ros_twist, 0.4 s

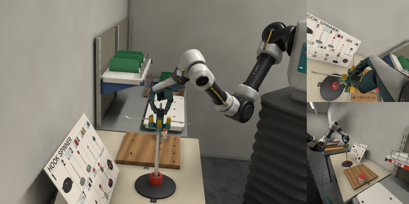R 498 -316 316, 1 1 -100, 45 -89 -1, 20, tips 14 28 124, 24 62 125, 7 64 125, -10 42 57, -22 42 51. Base. Camera 1223 509 764, -60 -72 -35, -78 62 6

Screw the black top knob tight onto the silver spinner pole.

twist: {linear: {x: -0.001, y: 0.000, z: 0.000}, angular: {x: -0.01, y: -0.01, z: -0.40}}
gripper: {position: 0.005}
thumb: {thumb_x: -0.003, thumb_y: -0.025, thumb_z: 0.015}
index: {index_x: 0.002, index_y: 0.013, index_z: 0.005}
middle: {middle_x: 0.001, middle_y: 0.012, middle_z: 0.008}
ring: {ring_x: 0.000, ring_y: 0.000, ring_z: 0.000}
little: {little_x: 0.000, little_y: 0.000, little_z: 0.000}
cmd_vel: {linear: {x: 0.000, y: 0.000}, angular: {z: 0.000}}
